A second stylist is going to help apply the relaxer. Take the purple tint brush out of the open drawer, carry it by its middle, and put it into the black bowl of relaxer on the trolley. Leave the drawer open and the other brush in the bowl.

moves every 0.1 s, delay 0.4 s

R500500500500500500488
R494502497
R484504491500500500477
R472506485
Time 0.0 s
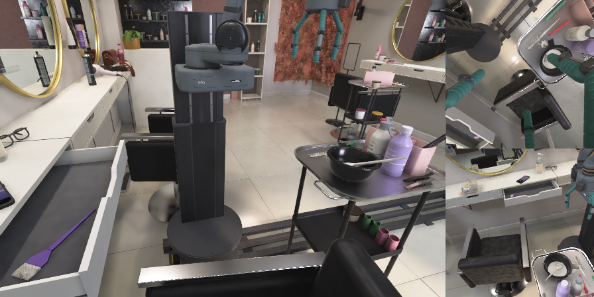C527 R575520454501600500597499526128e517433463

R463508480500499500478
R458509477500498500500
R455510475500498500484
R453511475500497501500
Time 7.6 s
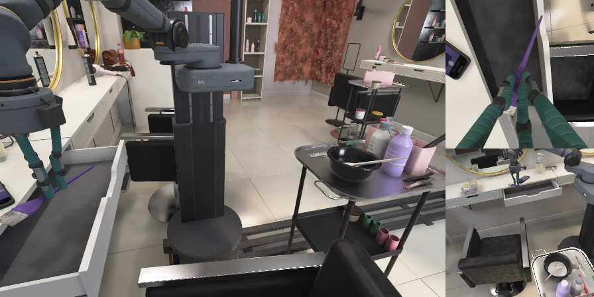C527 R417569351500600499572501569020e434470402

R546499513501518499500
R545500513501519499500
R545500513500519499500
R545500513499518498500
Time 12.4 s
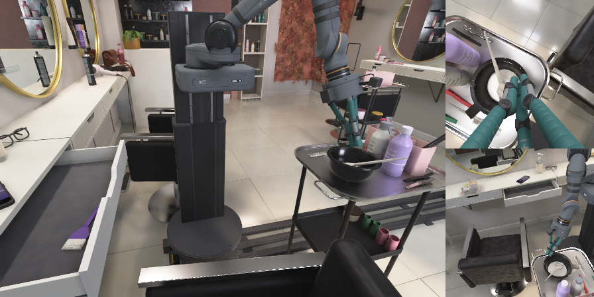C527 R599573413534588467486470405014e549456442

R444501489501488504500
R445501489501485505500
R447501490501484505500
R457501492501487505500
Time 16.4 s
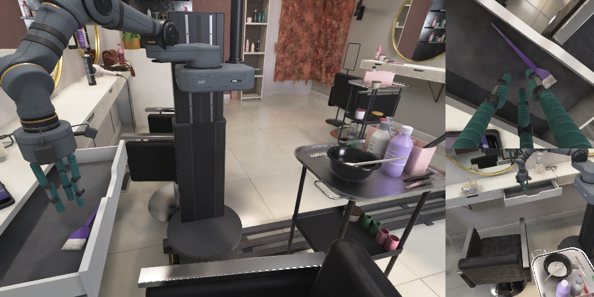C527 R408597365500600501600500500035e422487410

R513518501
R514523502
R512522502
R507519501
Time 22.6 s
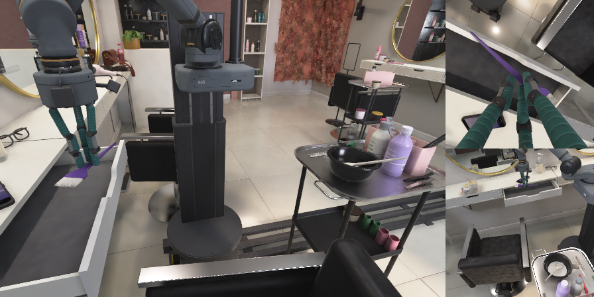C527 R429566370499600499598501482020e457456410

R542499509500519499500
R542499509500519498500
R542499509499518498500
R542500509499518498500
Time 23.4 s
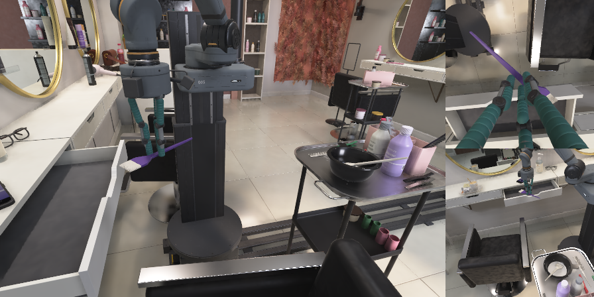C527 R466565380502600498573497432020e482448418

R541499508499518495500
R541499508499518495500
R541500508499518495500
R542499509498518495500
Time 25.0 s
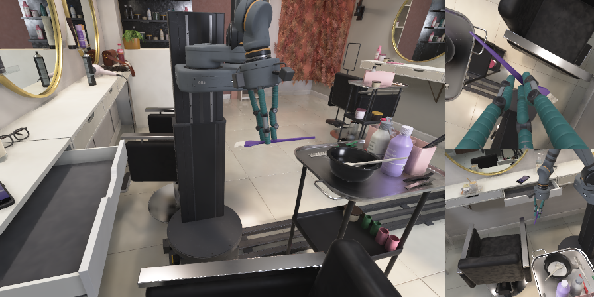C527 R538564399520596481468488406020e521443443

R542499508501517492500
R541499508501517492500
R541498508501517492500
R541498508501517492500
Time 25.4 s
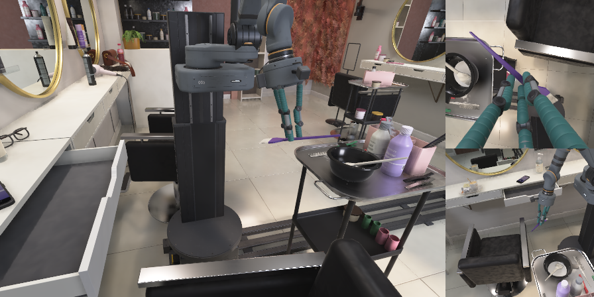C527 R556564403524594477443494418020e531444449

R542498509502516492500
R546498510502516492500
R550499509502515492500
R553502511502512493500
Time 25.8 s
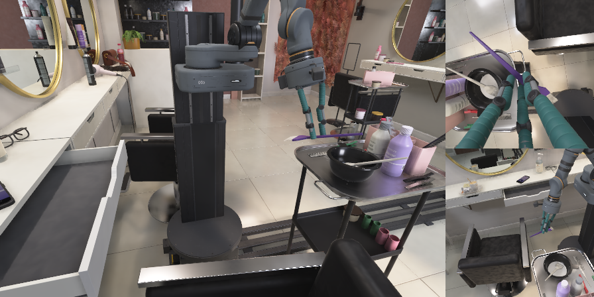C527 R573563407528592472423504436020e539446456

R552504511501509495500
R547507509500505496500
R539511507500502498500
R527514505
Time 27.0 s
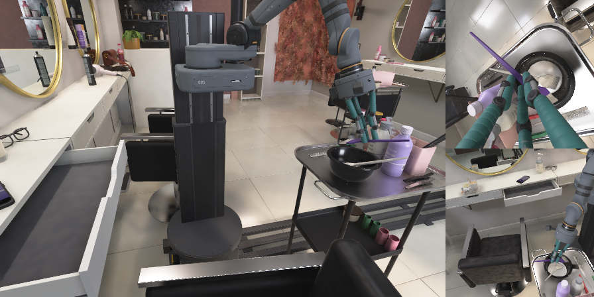C527 R615571419533589468410520462020e563459463

hold
hold
hold
Re500498499
hold
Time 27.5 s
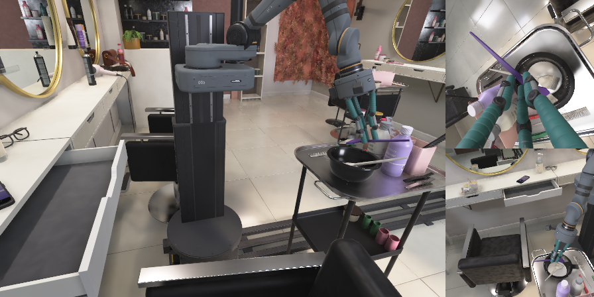C527 R615571418533589468410520462020e563459463

Re501499498
Re501498497
Re501498497
Re501498496
Re501497495
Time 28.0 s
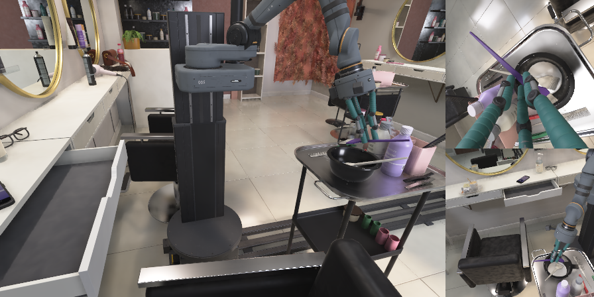C527 R615571418533589468410520462020e563458463

Re501497495
Re501497494
Re501496492
Re501496490
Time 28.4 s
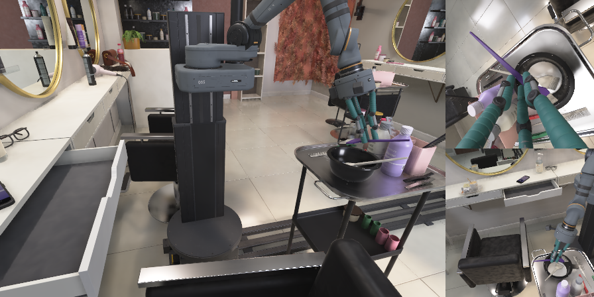C527 R615571418533588468410520462020e564457461

hold
Re500498492
hold
Re498498492
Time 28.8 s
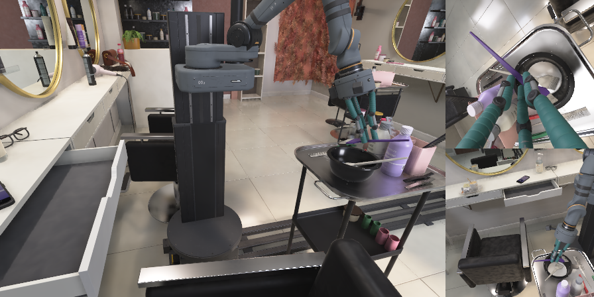C527 R615571418533588467410520462020e564456458

hold
R500500499e497500492
Re496500492
hold
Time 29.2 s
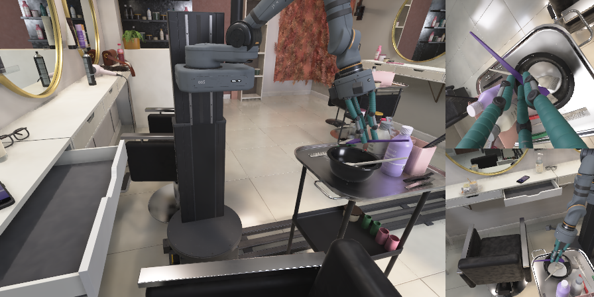C527 R615571418533588467410520462020e564455455

Re496500495
Re494502493
hold
Re494502495
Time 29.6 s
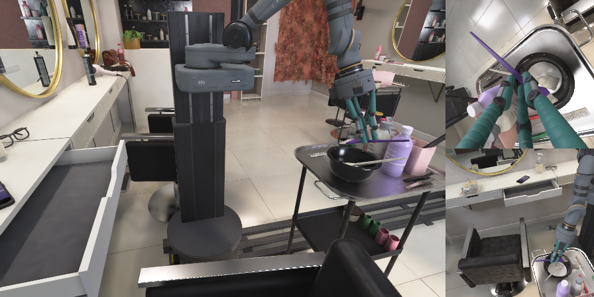C527 R615571418533588468410520462020e563455453

hold
R500500500e494503496
R500502499e493504495
R499511500e496511494
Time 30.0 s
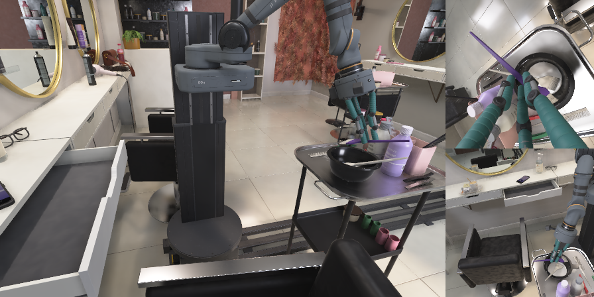C527 R615571418533589468410520462020e561456450

R499520500e502519493
R500526499e503523493
R500529499500500499500e501528493
R500527500e498526495
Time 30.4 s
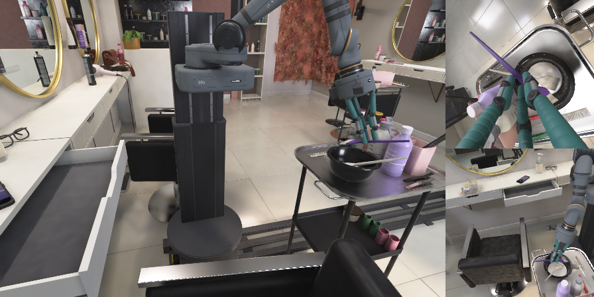C527 R615573418533589468410520462020e559458449

R499522500e497525496
R499517500e497517497
R500512500e499512498
R501507500e499506499
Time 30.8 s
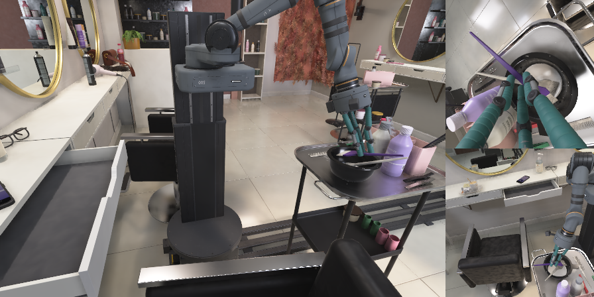C527 R615585418533588467410520462020e561469446

Re498503499
hold
R499500500
hold
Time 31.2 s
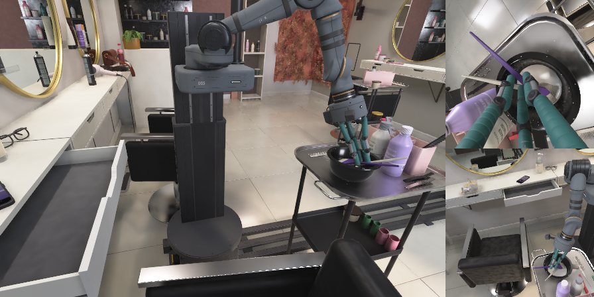C527 R615591418534588468410521462020e560475445

R500500500500500500510
R500500500500500501508
hold
hold
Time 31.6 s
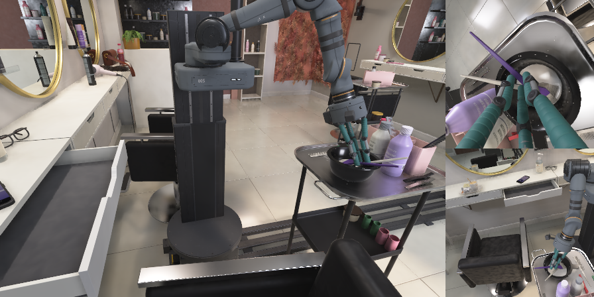C527 R615591418534588468410521462020e559475445

R500498501
R498491503
R495484505499500500505
R493476507
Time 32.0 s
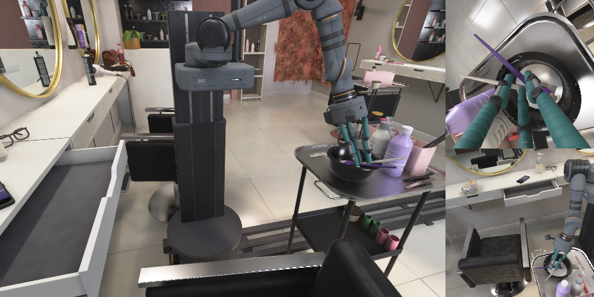C527 R615591418533589468410520462028e560475445

R491469507500500500520
R489462504
R487457502500500500525
R486456500
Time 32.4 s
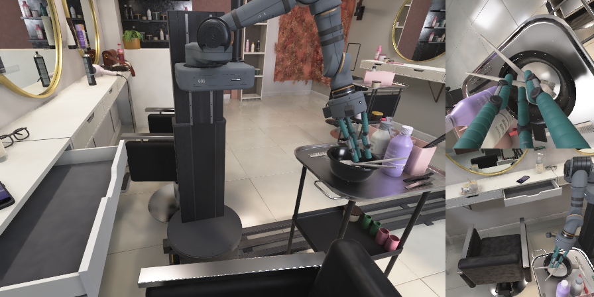C527 R613584420534588467410520462032e558469447

R487458498500501501524e477467505
R489464498e480472506
R490470498e484476508
R494483499
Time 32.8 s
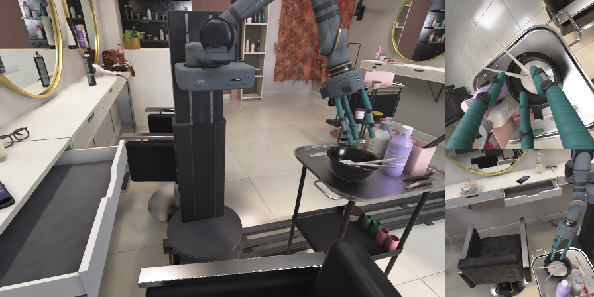C527 R607566421535588467410521462063e549453449

hold
hold
R500500499500500500500
hold
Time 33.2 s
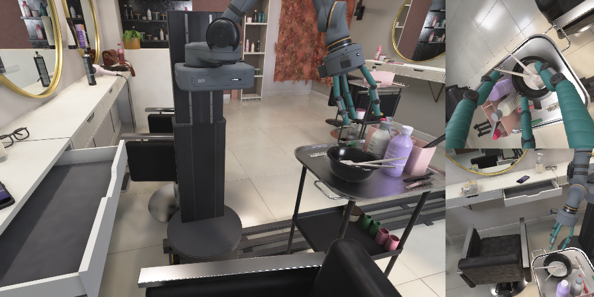C527 R603553420534588467410521462079e541443451

hold
hold
hold
hold
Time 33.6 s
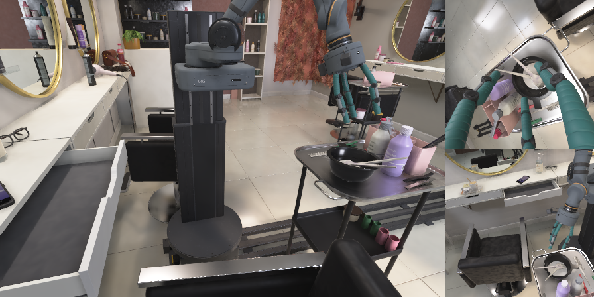C527 R603553420534588467410520462079e541443451

hold
hold
hold
hold
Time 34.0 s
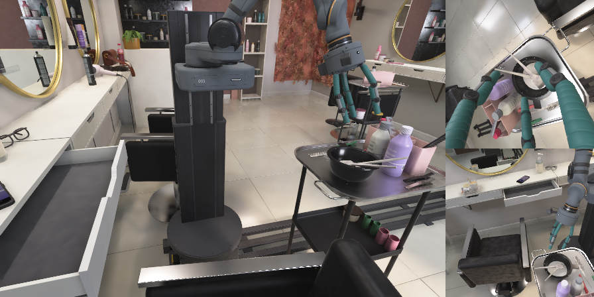C527 R603553420534588467410520462079e541443451

hold
hold
hold
hold
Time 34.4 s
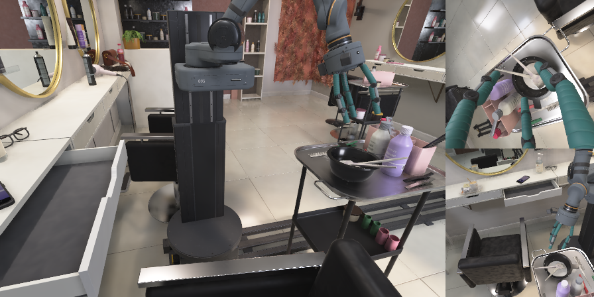C527 R603553420534588467410520462079e541443451

hold
hold
hold
hold
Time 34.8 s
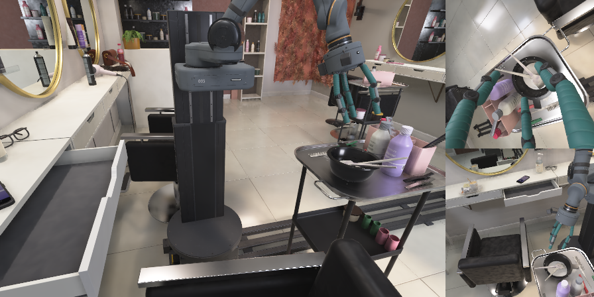C527 R603553420534588467410520462079e541443451

done
